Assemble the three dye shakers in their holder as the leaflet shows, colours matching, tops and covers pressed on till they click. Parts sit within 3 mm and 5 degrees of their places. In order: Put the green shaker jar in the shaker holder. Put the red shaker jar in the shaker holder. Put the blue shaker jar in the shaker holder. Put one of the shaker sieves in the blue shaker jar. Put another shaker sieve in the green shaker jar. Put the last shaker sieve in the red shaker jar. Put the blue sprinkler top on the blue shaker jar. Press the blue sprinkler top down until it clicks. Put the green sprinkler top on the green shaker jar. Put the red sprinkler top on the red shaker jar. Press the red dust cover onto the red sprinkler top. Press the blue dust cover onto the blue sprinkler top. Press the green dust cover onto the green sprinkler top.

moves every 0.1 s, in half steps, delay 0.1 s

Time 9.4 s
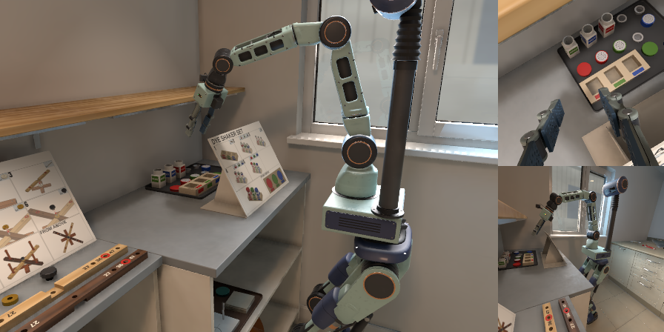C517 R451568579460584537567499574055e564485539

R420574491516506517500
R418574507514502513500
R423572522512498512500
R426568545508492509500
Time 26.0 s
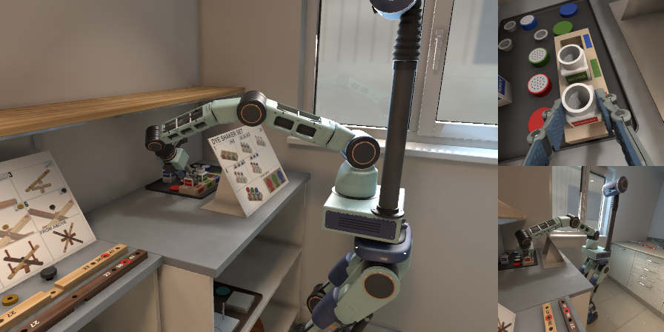C517 R442619598528571565592500460043e504541536

hold
R500500500500500500510
R500500500500500500508
hold
hold
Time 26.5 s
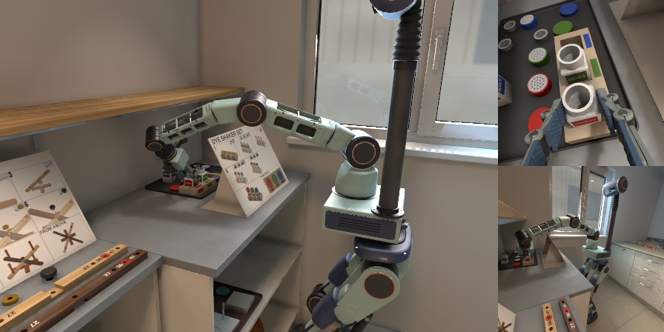C517 R442619598528571565592500460051e504541536

R500498500
R500486500500498500500
R500474500500494500500
R502466504502484499500
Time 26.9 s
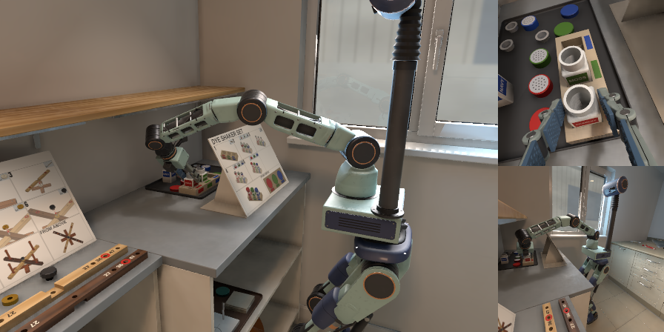C517 R442617598527571565592500461051e504540535

R504464509502476499500
R506466515503468501500
R504470520503464501509e544424496
R498478525500462500500
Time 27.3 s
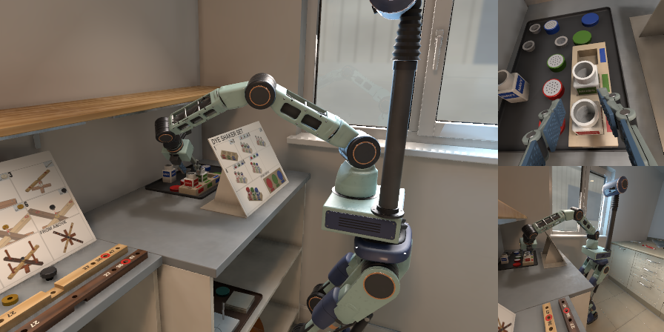C517 R443609600514569571598500481051e510527532

R489484531499462498500
R486488534500462500500
R482490534498462501500
R481492532498464501500
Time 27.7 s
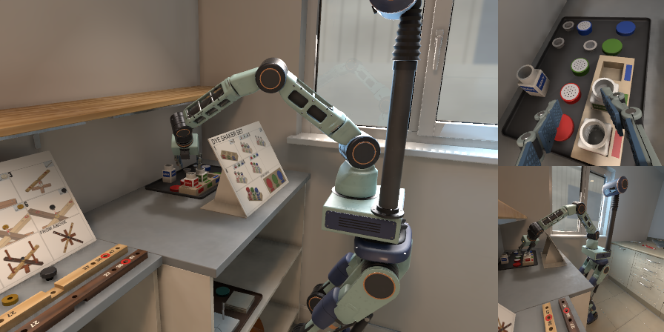C517 R441606607493569572600500510060e518516534

R481494532498462501500
R482498529497462499500
R482498529497462499500
R481500528498462501500
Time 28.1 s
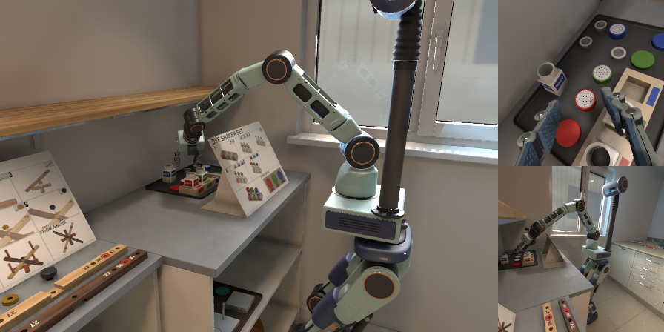C517 R436605613474571566593500537060e524510539

R483500527498462501500
R483500527500462500500
R485502526500462500500
R487506525498462501500
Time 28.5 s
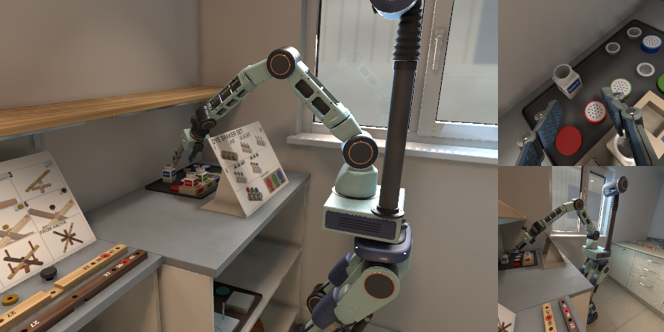C517 R433605619456571555578499562060e528507547

R487504525498462501500
R487506525499462498500
R488506523499464498500
R490506522498464501500
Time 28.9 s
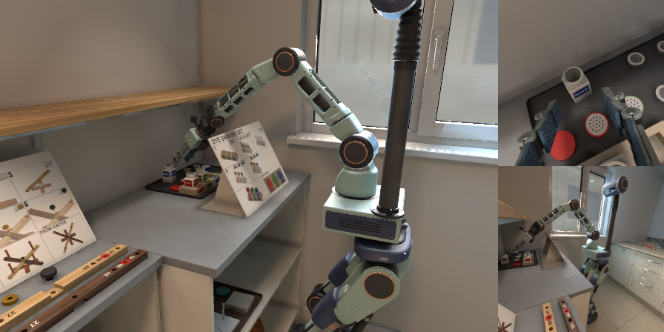C517 R430606625443572541558499582060e534506562

R490504517498466501500
R490502517500470500500
R493502514500476500500
R497502508499486503500
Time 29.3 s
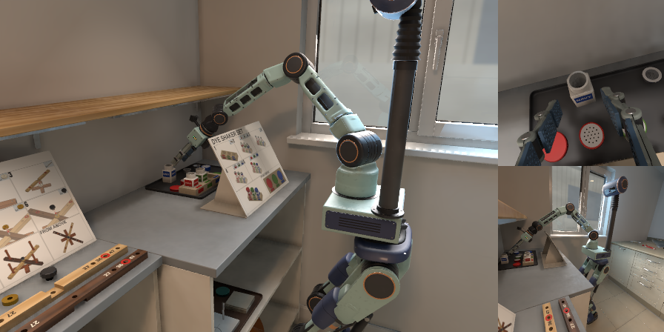C517 R428607629436572527538499593060e544512585

hold
hold
R499500498
R498502501
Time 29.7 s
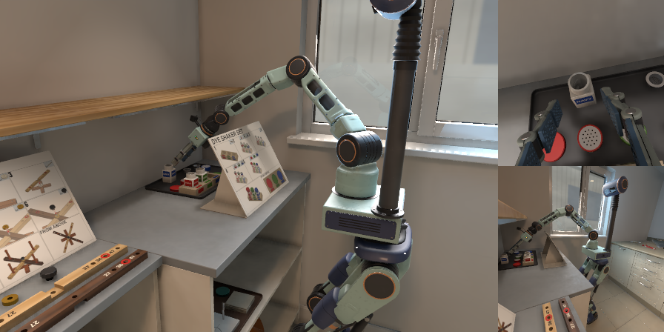C517 R428607629434571524534500594060e548515591

R488512503
R479524507
R467536510
R462540514
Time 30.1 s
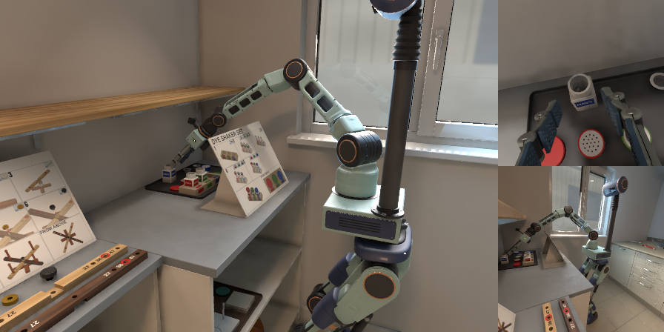C517 R424611630434571524534500594060e545518591

R462542514
R468538512
R475526508
R485514504
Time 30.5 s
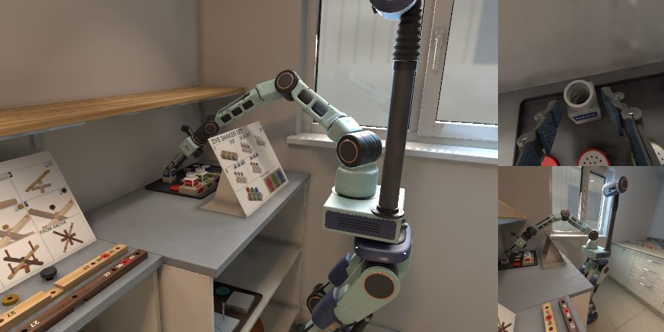C517 R417619633434571524534500594060e538528594

R493506503
Re501506506
hold
R502500499500500500479
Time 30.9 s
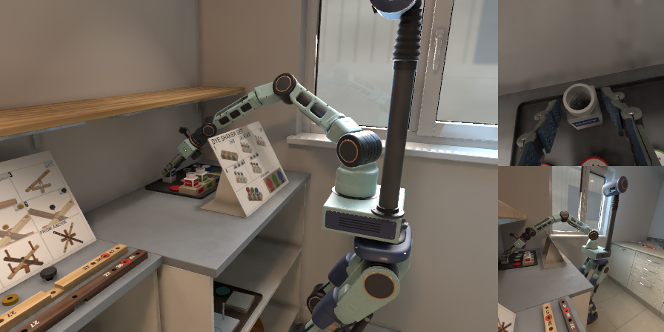C517 R415620634434571524534500594060e537531595

hold
hold
hold
hold
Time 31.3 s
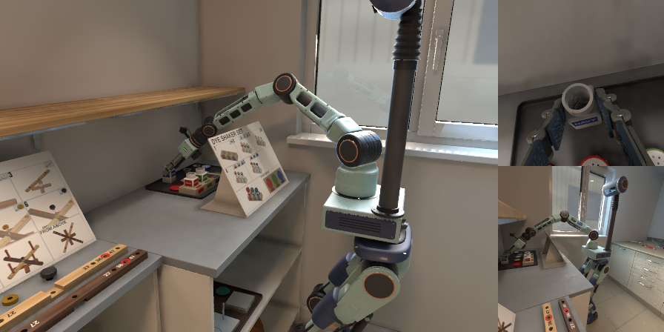C517 R415620634434571524534500594043e537531595

hold
R500500500500500500495
R500496500
R503490501500504500500
R511486500500512500500
R518484497500522500500
R525482498500532500500
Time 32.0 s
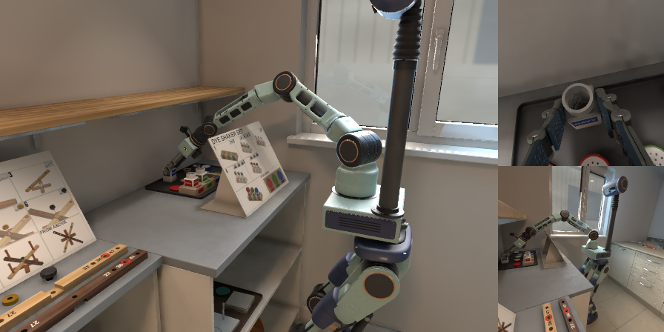C517 R416619634435571526537500593043e536528592

R530480500502538499500
R533480501502540499500
R535480500502540499500
R537482499502538499500
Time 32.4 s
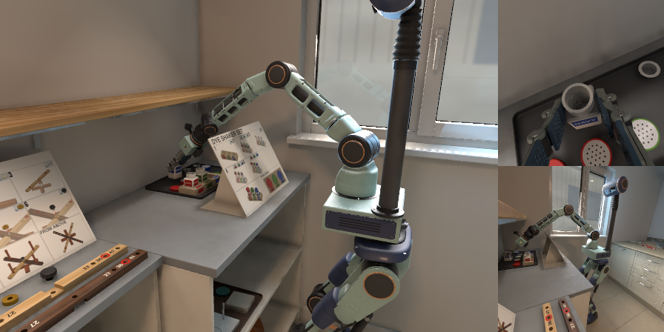C517 R423615633443571542560500580043e528517572

R538484497500540500500
R536488498500540500500
R535490496502540499500
R535492496502538499500
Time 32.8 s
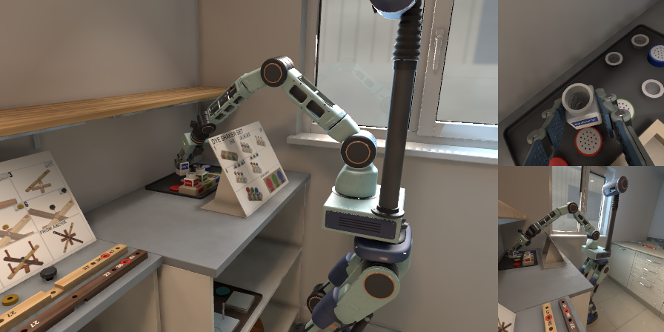C517 R430612633458571556580501559043e524514557

R537494495500538500500e490506476
R535496496499538498500e491508484
R533496495501538497500e487512484
R533496495502538499500
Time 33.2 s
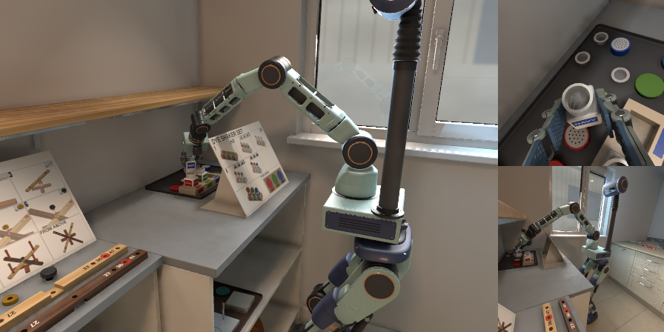C517 R438610632476571566594500534043e521514550

R533500497500538500500
R533500497500538500500
R533500497502538499500
R531500496502538499500
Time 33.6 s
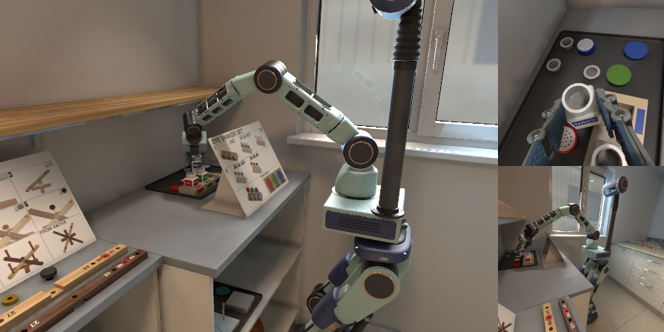C517 R446610631496571571600500506043e518518548

R529500496500538500500
R529502496497538499500
R527502497497536499500
R521502498500530500500
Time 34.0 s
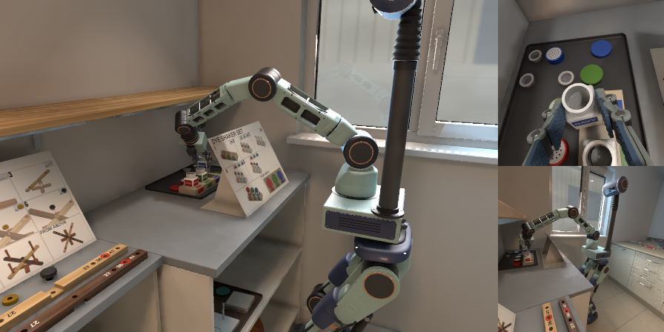C517 R452610630516571569597500477043e513524548

R516502497500524500500
R510500498500514500500
hold
hold
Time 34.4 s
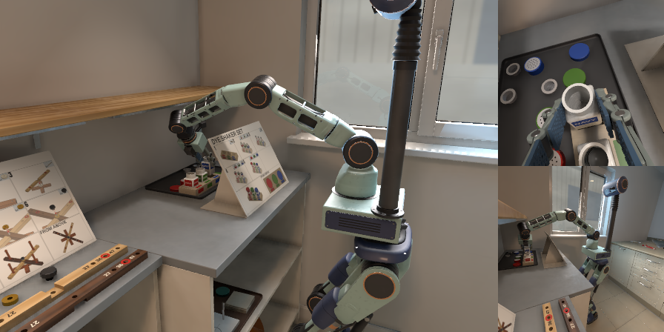C517 R456610630528571564592500460043e511530550

hold
R503504501
R505510502
R503514501
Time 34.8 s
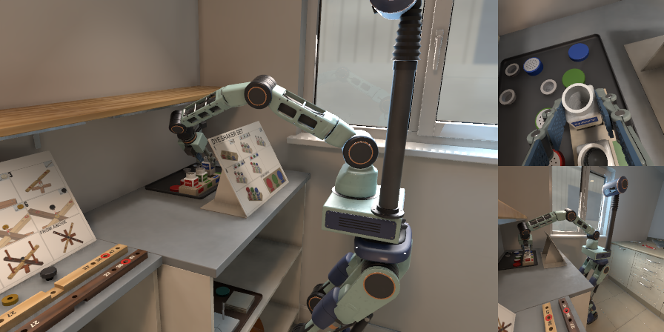C517 R456611630528571564592500460043e511529550

R500516500
R500520500
R500524500
R500522500
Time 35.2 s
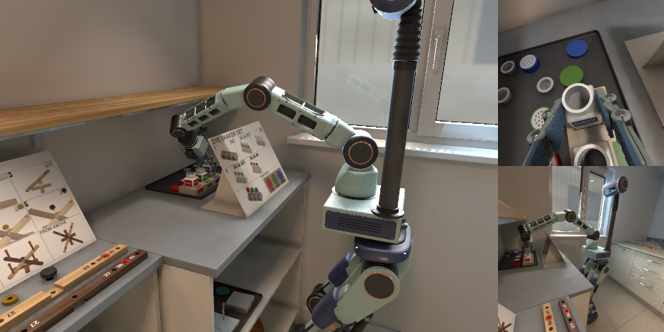C517 R457615630528571564592500460043e510531550

R500518500
R500510500
R500506500
hold
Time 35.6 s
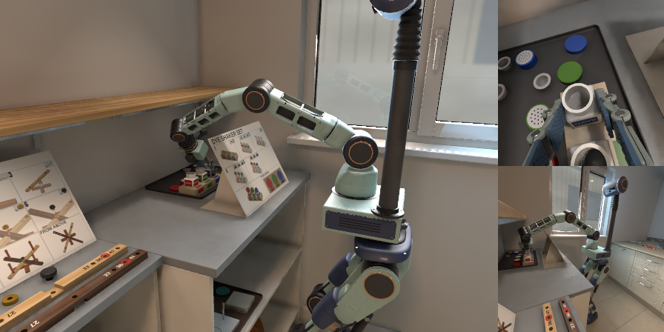C517 R456618630528571564592500460043e509533550

hold
hold
R500500500500500500510
R500500500500500500508
hold
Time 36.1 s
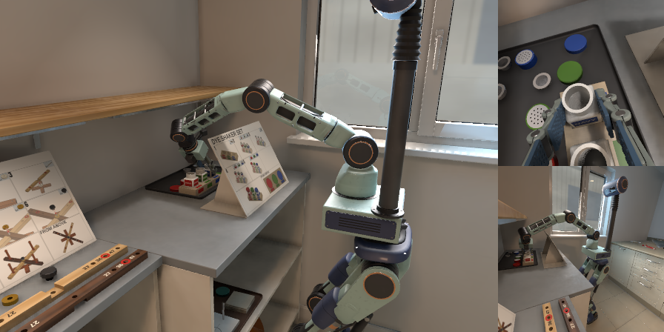C517 R457618630528571564592500460046e509533550

hold
R499492498500498500500
R500478500500494500500
R503466503502486499500
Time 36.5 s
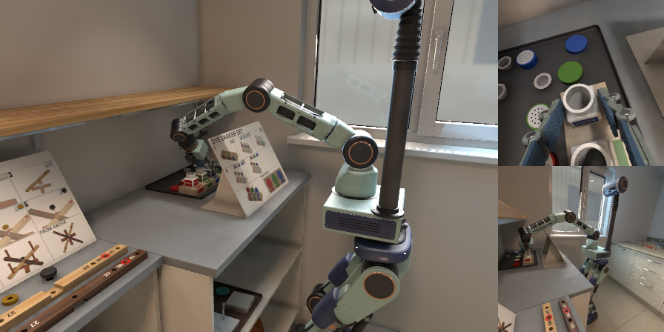C517 R456617630528571565592500461051e509532550

R507462510502476499500
R506468519500466500500
R506478530498462501500
R503490538496464502500
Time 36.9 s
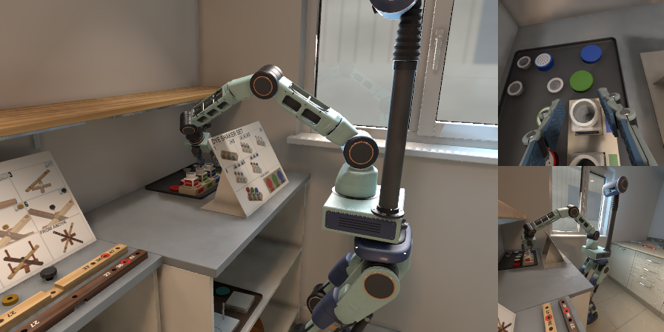C517 R457610633514571569598500480051e515521548

R498500542492464501500
R493510544487464499500
R487520547484466498500
R484530548482466499500
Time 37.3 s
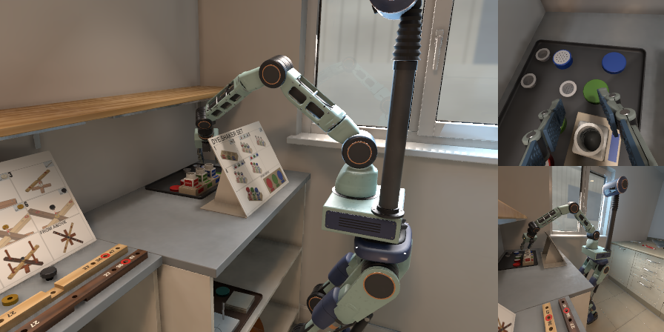C517 R457611642496576565600499508051e523514553

R480536545481466497500
R479534542481468497500
R480534539483472496500
R484524529488482498500
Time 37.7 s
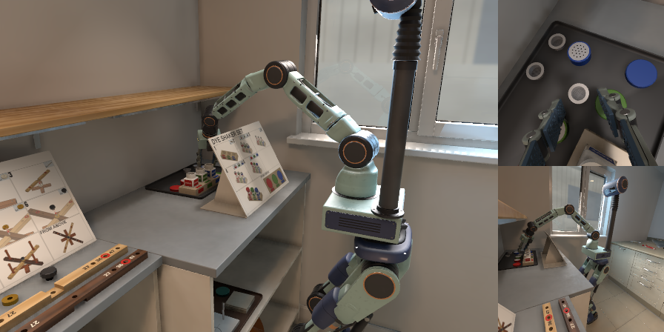C517 R453618652484584552595499531051e527517570

R492510512496492500500
hold
hold
hold
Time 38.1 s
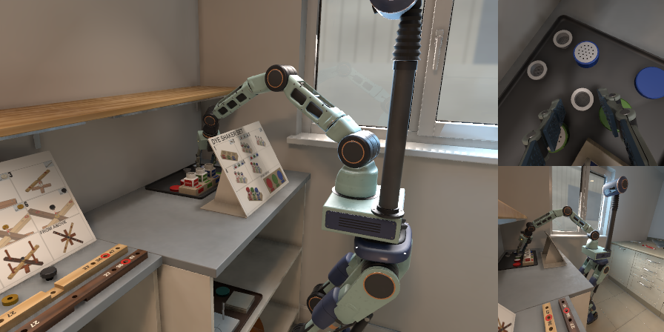C517 R451620655481586548593500537051e529520577

R497516508
R494530516
R493534518
R495524513e496520517
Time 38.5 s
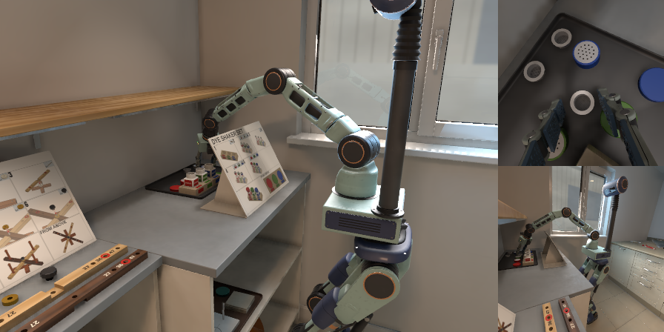C517 R450625657482586548593500536051e528523578

R498510505
R501504502
hold
R500500500500500500482
hold
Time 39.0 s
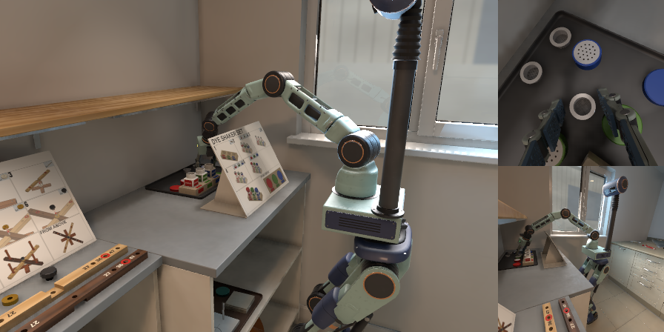C517 R450627658481586548593500536051e527526581

hold
hold
R500498500
R502482499
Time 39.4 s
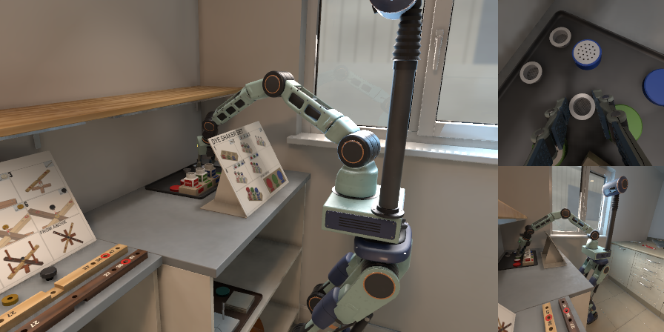C517 R450627658481586548593500536036e527526581

R506466493501500502500
R518450477503500503500
R529440457508502503500
R530430444507506501500
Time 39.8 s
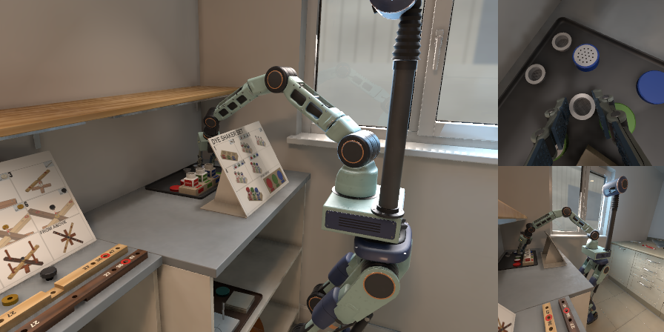C517 R452620656480585549593501537036e530520578

R526430439502510499500
R518438436498512496500
R508454433494512496500
R500480435492512497500
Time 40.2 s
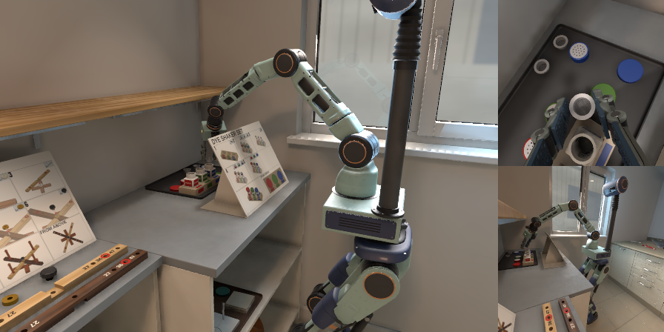C517 R457606643482583553595500531036e535506565

R500504444492512497500
R500510465
hold
hold
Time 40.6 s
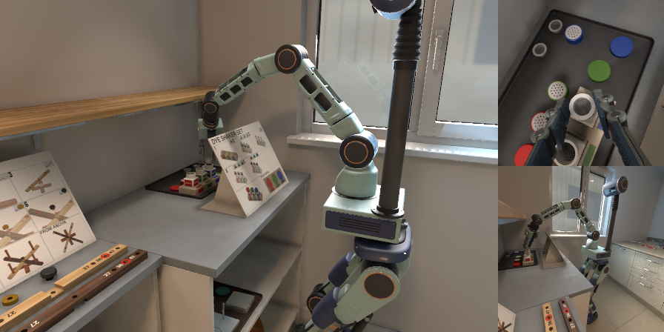C517 R457604631488586550597500524036e535504560

hold
R500506500
R500512500
R500516500
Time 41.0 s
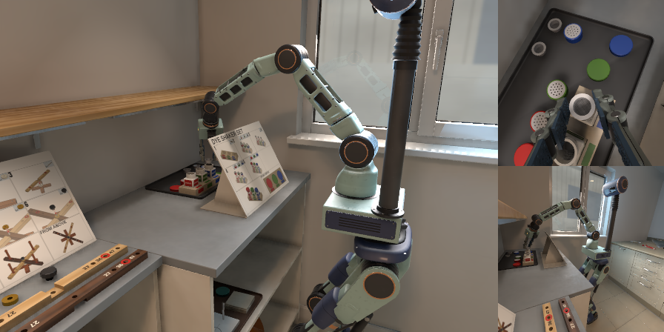C517 R458604631488586550597500524036e535504560

R500516500
R500512500
R500508500
hold
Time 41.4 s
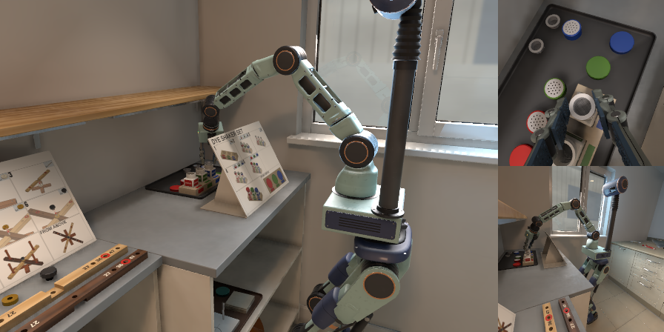C517 R458608631488586550597500524036e534505560

hold
hold
R500500500500500500510
hold
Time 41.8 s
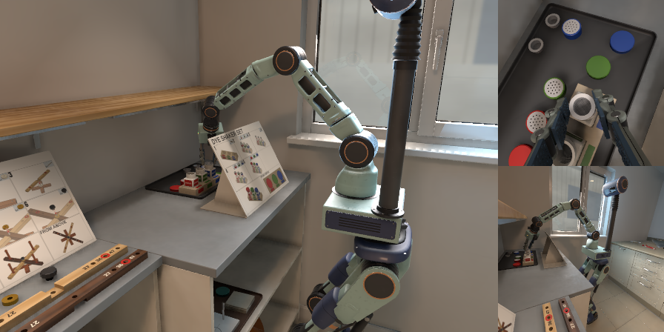C517 R458608631488586550597500524036e534505560

hold
hold
R499502503
R498506505
R494510522503496501500
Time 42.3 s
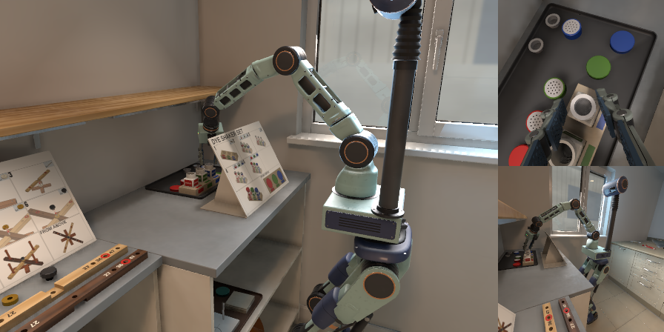C517 R457608631488586550597500524046e534505560

R485514550505488502500
R474520576508482503500
R469526594510478502500
R466526599511476504507
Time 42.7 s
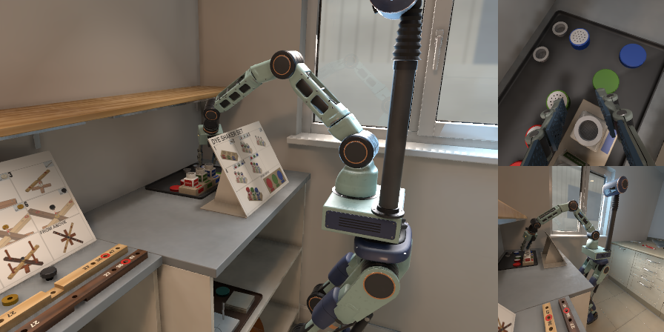C517 R454611641483584552595500531046e532510565

R465524602509476507500
R464522603509476507500e504556576
R461522602509476507500e509566581
R464520594509478507500
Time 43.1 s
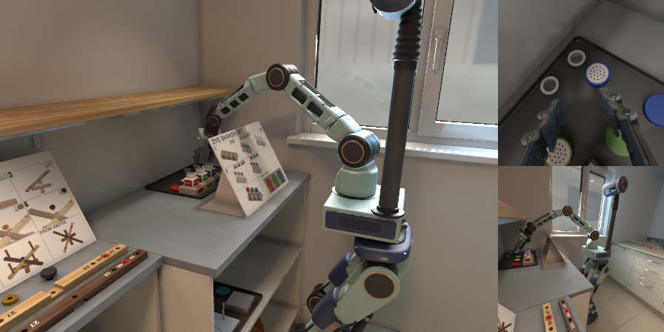C517 R447617663472580553588500547053e530521580

R469516579507480506500
R477510553506486504500
R491504525
hold
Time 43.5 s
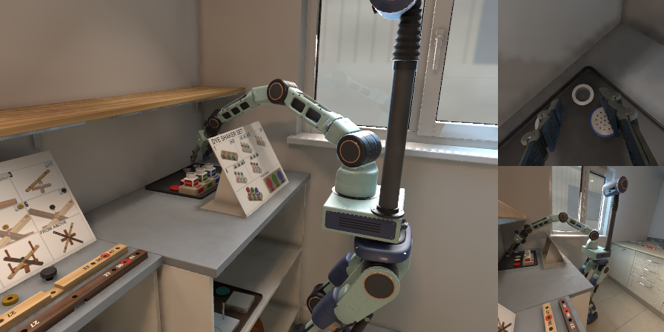C517 R441621680462576553581500559053e532535593

R500498500501500502500
hold
R497506503
R495514509
